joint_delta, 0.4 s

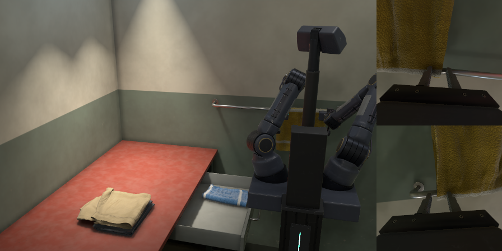R joints 4 31 22 125 -163 62 142, 576 -125 1155, 100 5 -8, -5 100 1, 38. L joints -61 51 -63 125 2 -54 23, 577 137 1145, 99 -6 -9, 6 100 0, 36. Torso joints 583. Base. Camera -1594 63 1768, 91 27 -32, 28 -96 -2

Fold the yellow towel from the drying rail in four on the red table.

R494506502494507499495488 L496505504494509506498490 B500500500
